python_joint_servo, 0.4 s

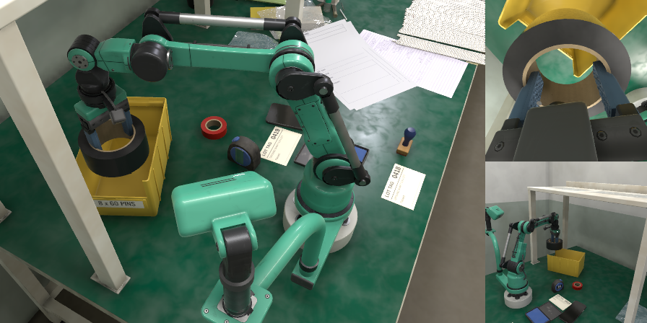R joints -22 26 90 0 90 36, 359 145 205, -1 0 -100, -24 -97 0, 55. Camera -95 508 766, 31 -57 -76, -88 -48 0
arm.servo_j([-0.382, 0.453, 1.571, 0.003, 1.575, 0.620])
arm.gripper.move(0.055)

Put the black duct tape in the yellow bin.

arm.servo_j([-0.259, 0.588, 1.653, 0.003, 1.573, 0.501])
arm.gripper.move(0.057)
